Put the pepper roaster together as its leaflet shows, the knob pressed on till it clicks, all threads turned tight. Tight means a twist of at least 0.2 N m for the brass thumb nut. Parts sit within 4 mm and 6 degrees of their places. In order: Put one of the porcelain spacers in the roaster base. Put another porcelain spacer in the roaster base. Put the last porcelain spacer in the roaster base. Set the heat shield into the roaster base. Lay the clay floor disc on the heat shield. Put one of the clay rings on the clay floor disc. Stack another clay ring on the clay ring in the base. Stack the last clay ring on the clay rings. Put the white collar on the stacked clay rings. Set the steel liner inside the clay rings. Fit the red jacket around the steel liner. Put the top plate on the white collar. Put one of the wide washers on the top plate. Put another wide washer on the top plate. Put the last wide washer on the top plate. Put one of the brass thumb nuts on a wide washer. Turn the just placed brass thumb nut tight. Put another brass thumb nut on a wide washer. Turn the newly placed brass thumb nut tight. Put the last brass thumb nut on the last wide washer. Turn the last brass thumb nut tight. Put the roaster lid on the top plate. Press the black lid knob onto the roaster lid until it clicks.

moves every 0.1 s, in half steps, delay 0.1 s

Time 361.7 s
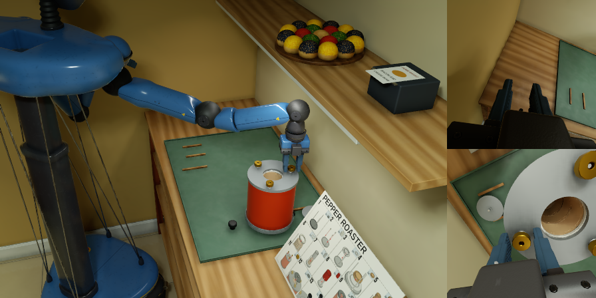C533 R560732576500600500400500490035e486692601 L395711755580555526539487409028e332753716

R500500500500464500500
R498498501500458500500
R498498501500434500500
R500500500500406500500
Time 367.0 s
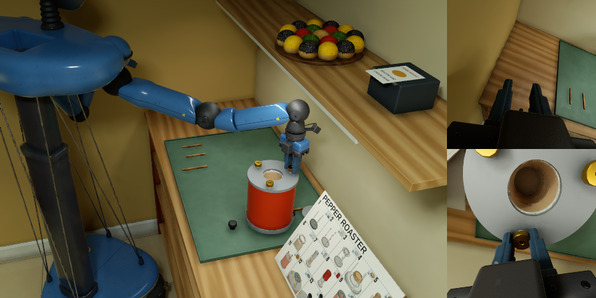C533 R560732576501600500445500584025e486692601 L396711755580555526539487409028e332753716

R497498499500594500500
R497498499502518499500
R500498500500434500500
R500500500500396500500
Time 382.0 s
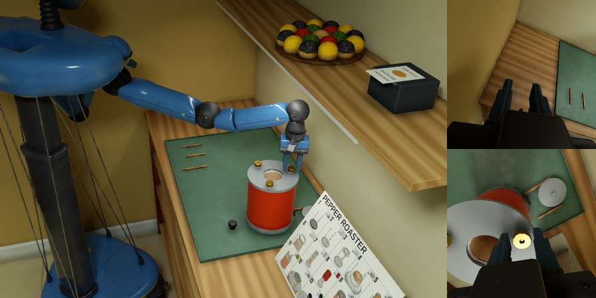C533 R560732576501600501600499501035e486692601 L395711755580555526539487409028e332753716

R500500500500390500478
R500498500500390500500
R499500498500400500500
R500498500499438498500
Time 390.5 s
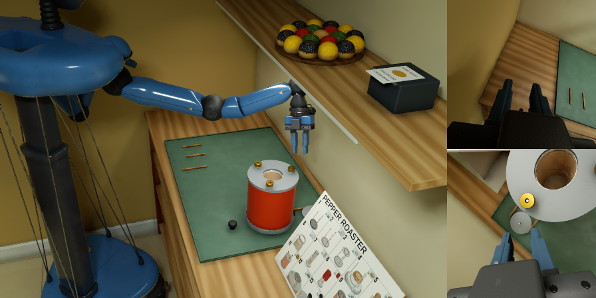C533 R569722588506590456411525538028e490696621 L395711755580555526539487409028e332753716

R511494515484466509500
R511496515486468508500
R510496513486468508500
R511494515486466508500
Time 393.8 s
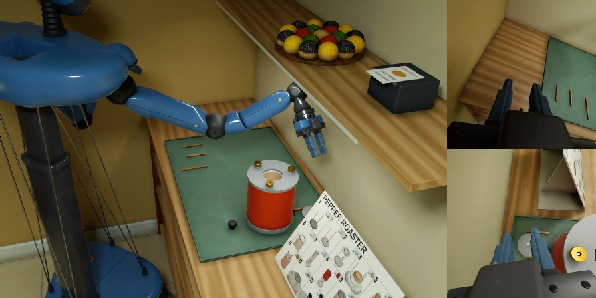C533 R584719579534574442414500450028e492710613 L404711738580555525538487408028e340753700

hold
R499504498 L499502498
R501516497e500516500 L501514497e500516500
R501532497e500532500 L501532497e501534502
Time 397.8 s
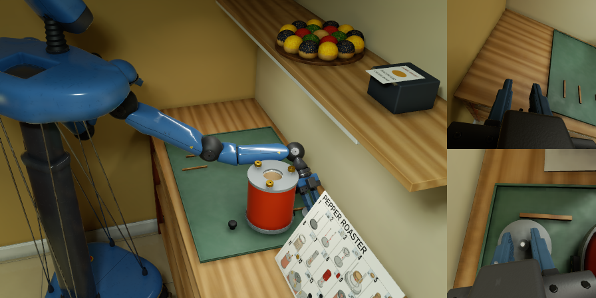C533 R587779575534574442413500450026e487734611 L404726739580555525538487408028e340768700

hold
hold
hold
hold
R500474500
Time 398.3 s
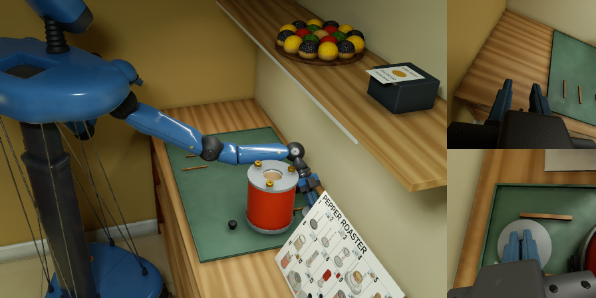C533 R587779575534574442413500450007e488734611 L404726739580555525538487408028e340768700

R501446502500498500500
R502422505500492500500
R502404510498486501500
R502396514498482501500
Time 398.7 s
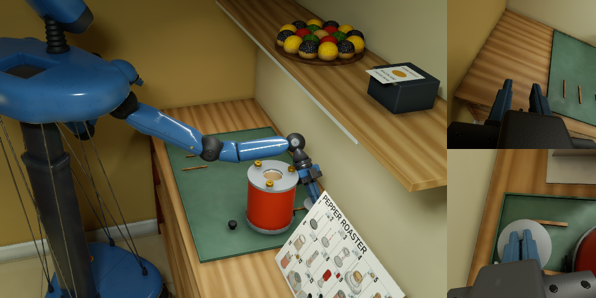C533 R588766576536574444416500446007e487734611 L404726739580555525538487408028e340768700

R502394514500478500500
R499394512500476500500
R492394508500476500500
R485394505500474500500
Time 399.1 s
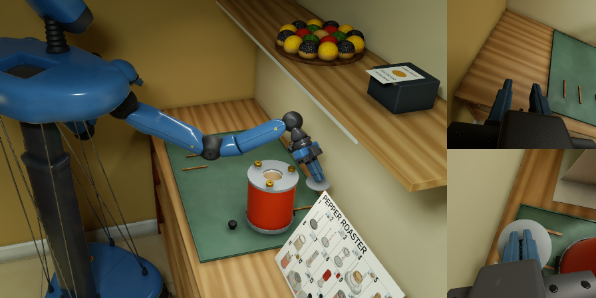C533 R588743579545574451426500432007e488732611 L404726739580555525538487408028e340768700

R479394503500472500500
R477398502500474500500
R478404501500476500500
R483422501500480500500
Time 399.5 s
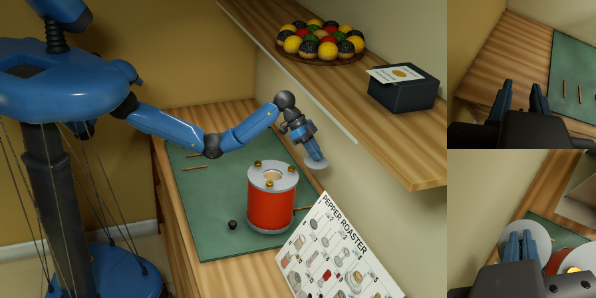C533 R583720580554574461442500419007e490729608 L404726739580555525538487408028e340768700

R487444501500484500500
R494472501
hold
hold
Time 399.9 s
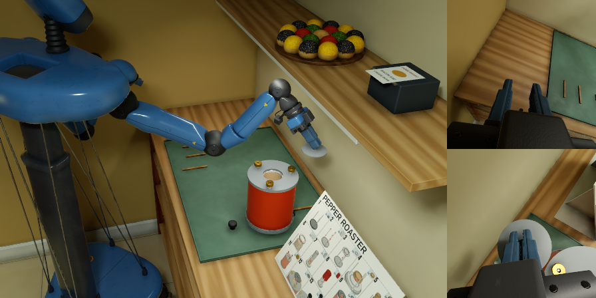C533 R581710580558575466450500414007e492724605 L404726739580555525538487408028e340768700

hold
hold
B497502500
B490509500
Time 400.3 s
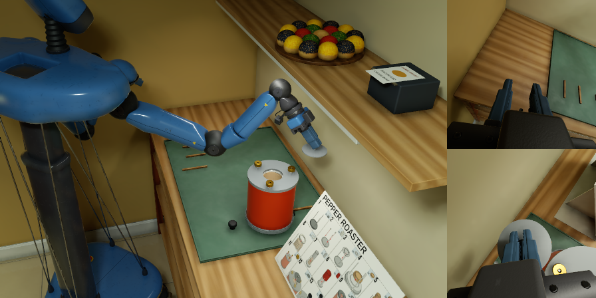C533 R581710580558575466449500414007e492724605 L404726739580555525538487408028e340768700

B481519500
R489490496 B473527500
B466533501
B463536501
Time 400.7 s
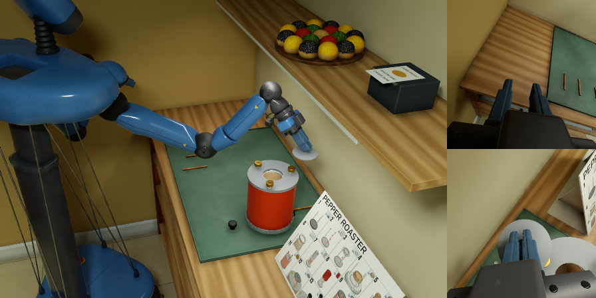C533 R570711577557575466449500414007e482724602 L392726735580555525538487408028e330768697

B464535501
B469531501
B475524501
B484516500
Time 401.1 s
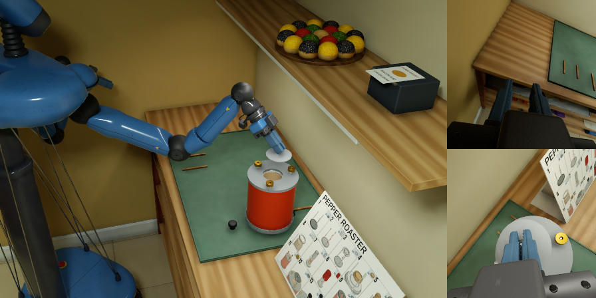C533 R547709571558574467450500414007e461724596 L369725729580554526538487409028e308768691

B494506500
hold
hold
hold
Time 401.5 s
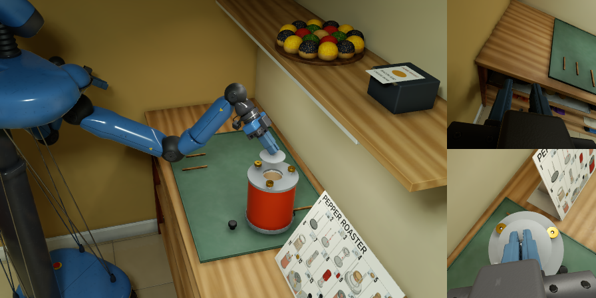C533 R544710570558574467450500414007e455724595 L366726728580554525538487409028e303768689

hold
hold
hold
hold
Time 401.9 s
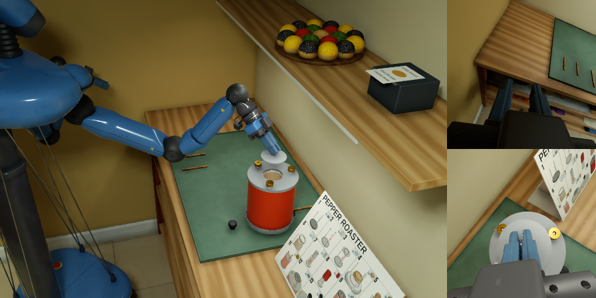C533 R545710570558574466450500414007e456724595 L367726728580554525538487409028e303768689

L503500501
hold
R500500500
R497512499
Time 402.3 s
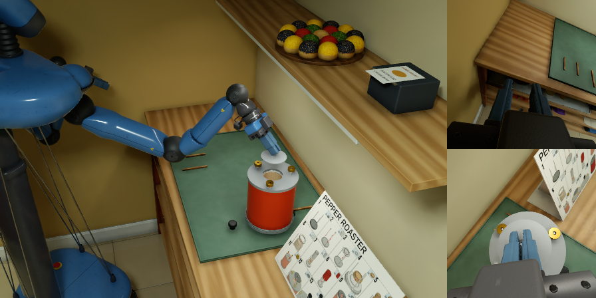C533 R545710570558575466450500414007e456724595 L367726728580555525538487409028e303768689

R500530500
R503546501
R505556502
R505550502
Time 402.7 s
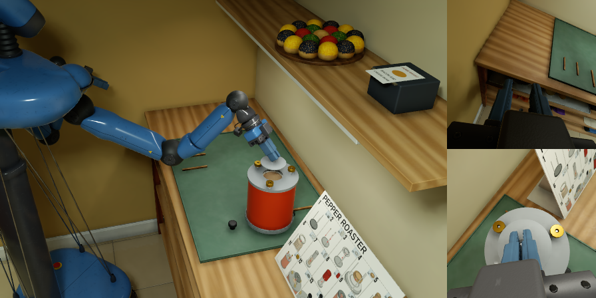C533 R545718570558574466450500414007e454728595 L367726728580555525538487409028e303768689

R503536501500498500500
R498518501
R497504499
hold
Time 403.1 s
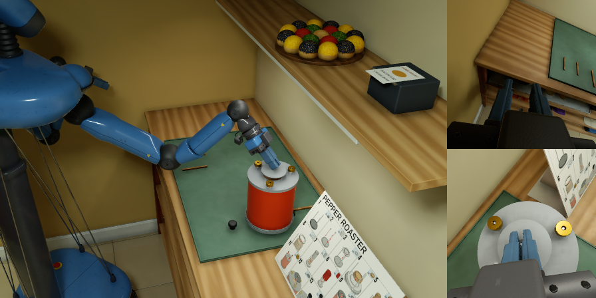C533 R546725570558575467450500413007e451733595 L367726728580555525538487409028e303768689

hold
hold
hold
R498496501
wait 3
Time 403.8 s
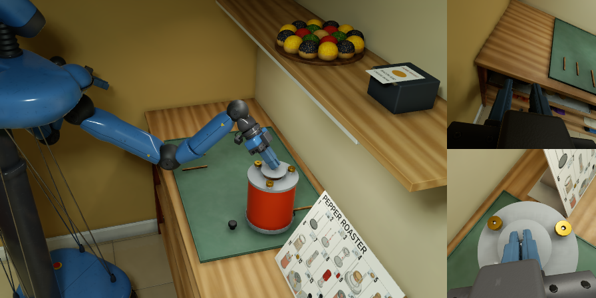C533 R546725570558575467450500413007e451733595 L367726728580555525538487409028e303768689

R498500501
R497504499
R497508499
R499510498
R500508500
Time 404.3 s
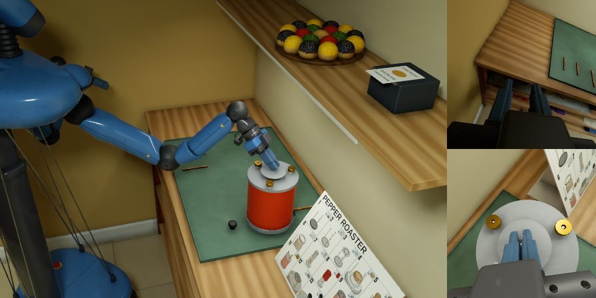C533 R546727570558575467450500413007e451734595 L367726728580555525538487409028e303768689

R498508501
R498508501
R498506501
R500506500
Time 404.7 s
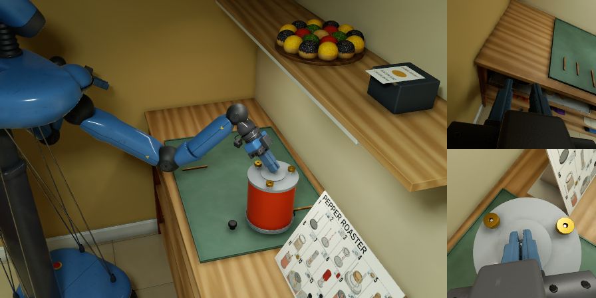C533 R546729570558575467450500413007e450735595 L367726728580555525538487409028e303768689

hold
hold
R497500499500500500515
hold
hold
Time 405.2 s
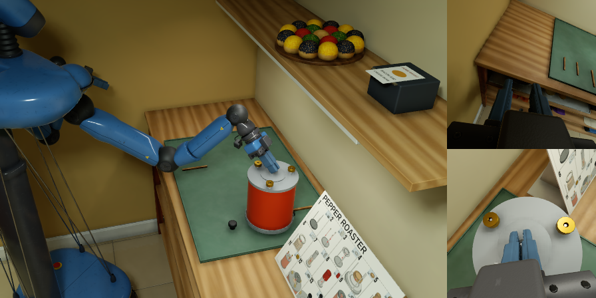C533 R546729570558574467450500413007e449736595 L367726728580555525538487409028e303768689

R500500500
R500496500
R500478500
R494464496
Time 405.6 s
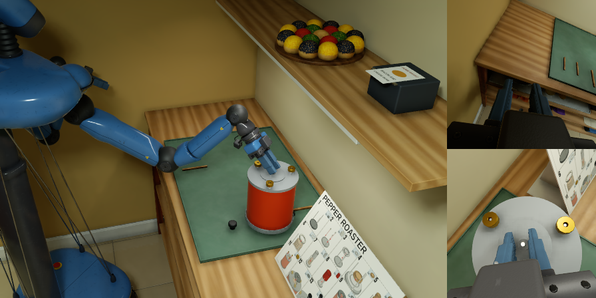C533 R545729570558574467450500413022e449736595 L367726728580555525538487409028e303768689

R478466490501498502500
R461480482501496502500
R441494467501496502500
R428508456502494504500
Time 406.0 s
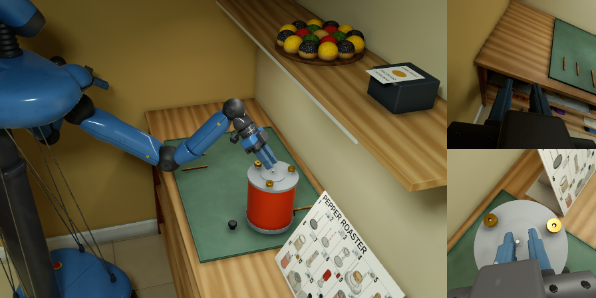C533 R541723568558575468452500412022e450735593 L367726728580555525538487409028e303768689

R421520450502492505500
R422530452501490506500
R429540459501492506500
R440554470502492510500
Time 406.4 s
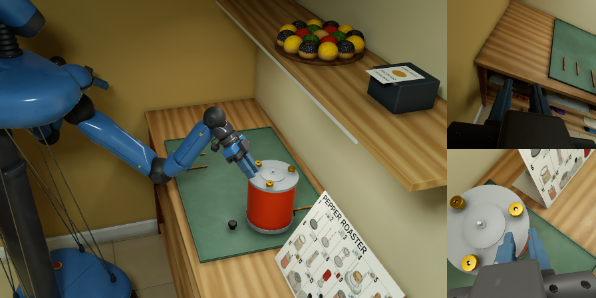C533 R524727558557577472457499410022e442744586 L367726728580555525538487409028e303768689

R453574484504490514500
R464590494507490516526
R472598506508490518500
R475600513507490521500
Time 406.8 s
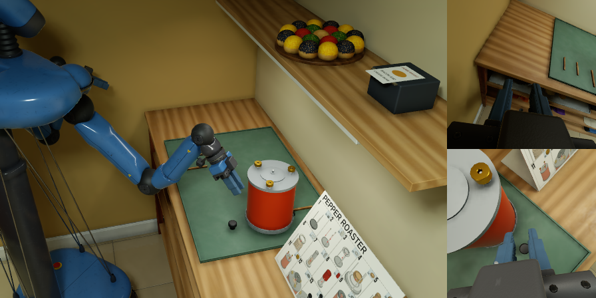C533 R513742554552583479464499407022e432753583 L367726728580555525538487409028e303768689

R477598517508488523500
R481588517509490520500
R485568515507492516500
R489548509505494511500
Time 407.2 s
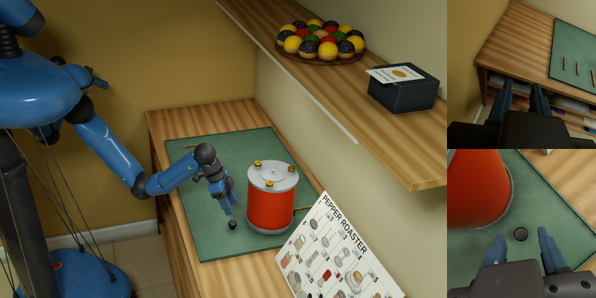C533 R508764557540591488472500404048e426759584 L367726728580555525538487409028e303768689

R495522504502498505500
R498504501
hold
hold
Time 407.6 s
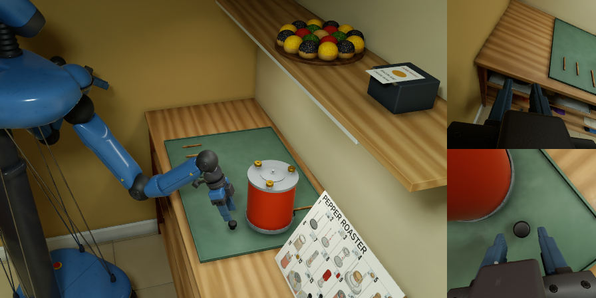C533 R507770559535593491474500403048e424761585 L367726728580555525538487409028e303768689

R506512499
R513528499
R513540499
R510542498
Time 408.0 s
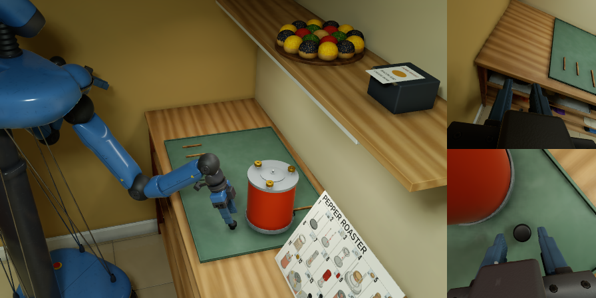C533 R509774559535593491474500403048e424761585 L367726728580555525538487409028e303768689

R505536498
R504528498
R500514500
hold
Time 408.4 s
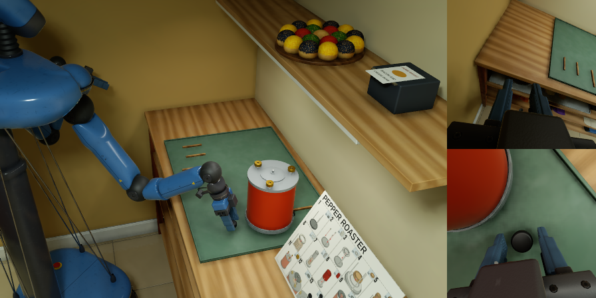C533 R510782558535593491474500403048e422762586 L367726728580555525538487409028e303768689

hold
R500500500500500500467
hold
hold
hold
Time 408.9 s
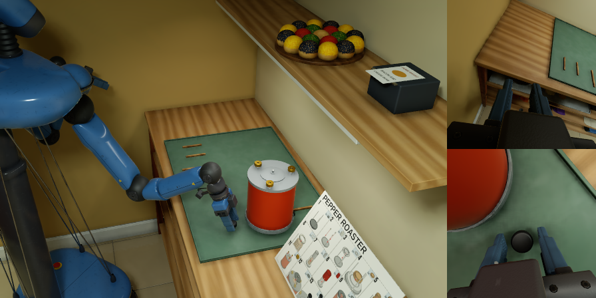C533 R510782558535593491474500403043e421763586 L367726728580555525538487409028e303768689

hold
hold
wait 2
R502476499
R505452496
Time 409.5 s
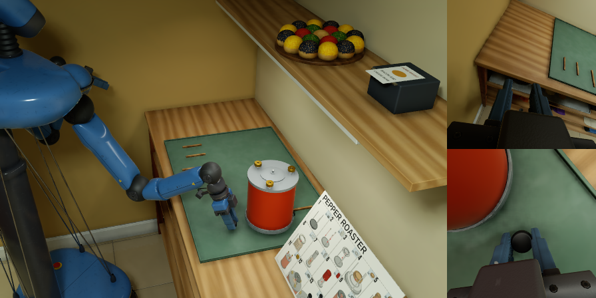C533 R510782558535593491474500403030e421763586 L367726728580555525538487409028e303768689

R512432484499500498500
R521420473
R528414465497500497500
R531414462496502495500
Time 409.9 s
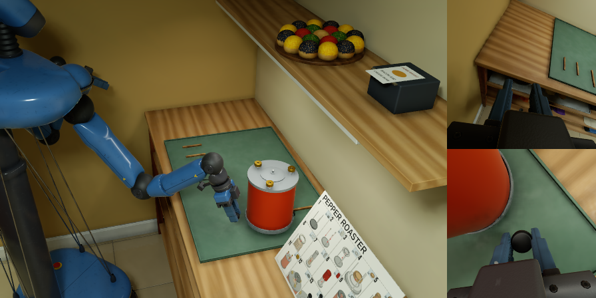C533 R513768555536593490474500403030e428757583 L367726728580555525538487409028e303768689

R533412461498502495500
R536410462498500495500
R537410464498500495500
R537412470498502495500
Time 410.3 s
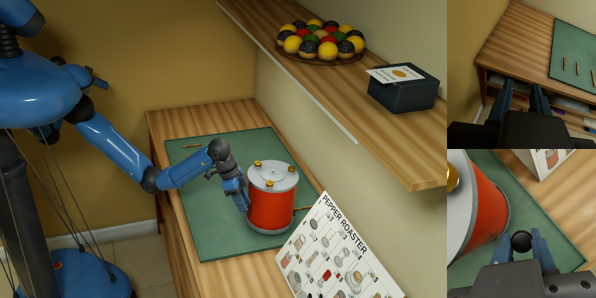C533 R520749547539591488473499404030e439744576 L367726728580555525538487409028e303768689

R540414487498502495500
R544420505
R546428525
R545436541500498500500
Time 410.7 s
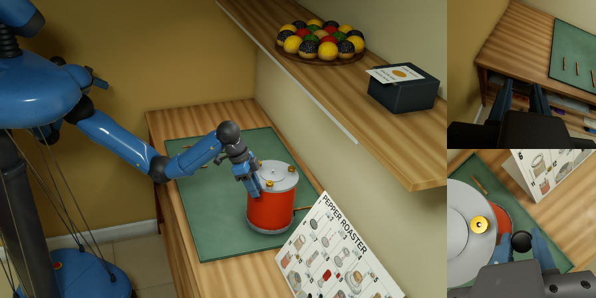C533 R529730543541590486472498404030e448729573 L367726728580554525538487409028e303768689

R540458556501498502500
R536480567502500505500
R535498579503498507500
R530510583503498507500 L500500500
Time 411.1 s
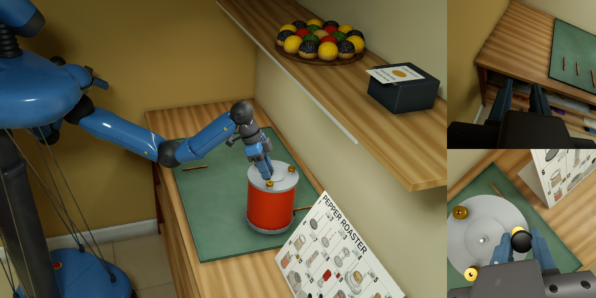C533 R539721555539591488473498404030e455717579 L367726728580555525538487409028e303768689

R523514571505498506500
R516510550504500505500
R509504525
hold
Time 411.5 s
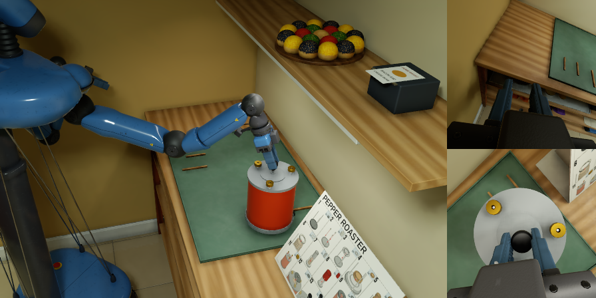C533 R544723570535593490474500403030e458713587 L367726728580555525538487409028e303768689

hold
hold
hold
R498502501
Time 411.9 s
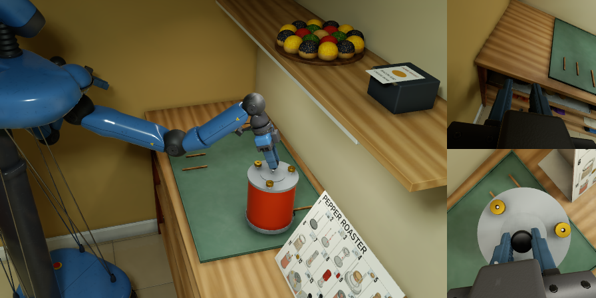C533 R545723571535593491474500403030e459713588 L367726728580555525538487409028e303768689

R497506499
R497508499
R499508498500498500500
R500508500
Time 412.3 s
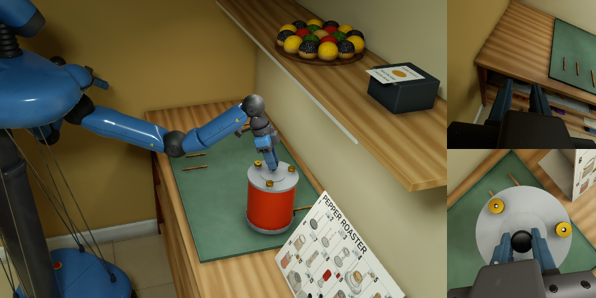C533 R544725571535593491474500403030e458714588 L367726728580555525538487409028e303768689

R500508500
R500508500
hold
hold
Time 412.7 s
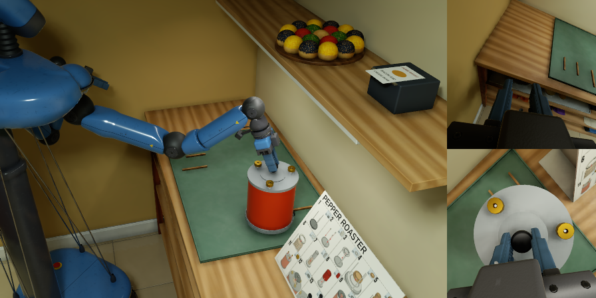C533 R544727571535593491475500403030e458715588 L367726728580555525538487409028e303768689

hold
R498506501
R498510501
R500512500
R499514498
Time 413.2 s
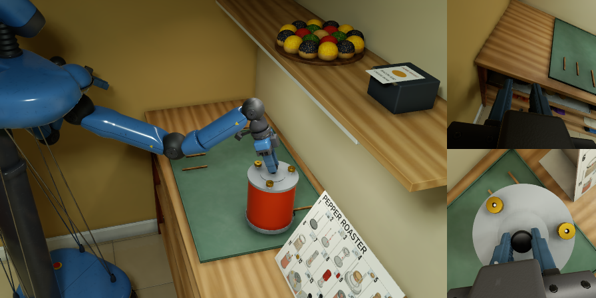C533 R544728571535593491475500403030e458716588 L367726728580555525538487409028e303768689

R499520498
R499524498
R500526500
hold
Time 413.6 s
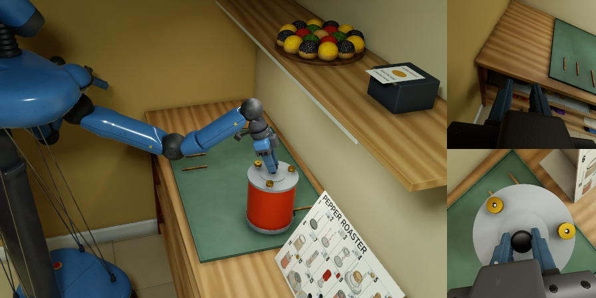C533 R544728571537593491475500403030e457717588 L366726728580554525538487409028e303768689

hold
R499530498
R499534498
R499538498
R502542499
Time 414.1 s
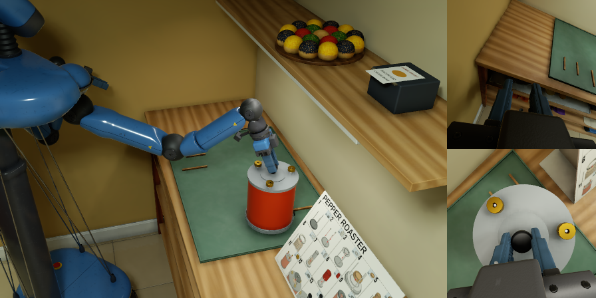C533 R544728571538592490475500403030e457718588 L366726728580554525538486409028e303768689

R502544499
hold
hold
R500548500
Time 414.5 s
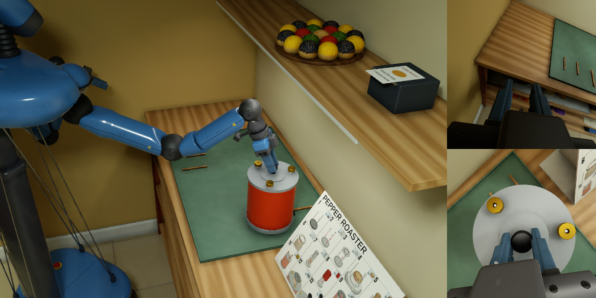C533 R544728571539592490475500403030e457718588 L366726728580554525538486409028e303768689

R499550498
R499554498
R499558498
R499560498
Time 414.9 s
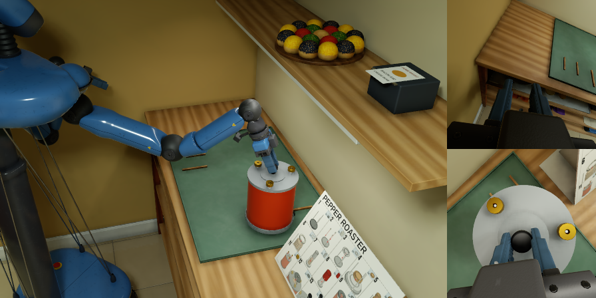C533 R544728571539591490475500403030e457719588 L366726728580554525538486409028e303768689

hold
hold
R500544500
R500528500
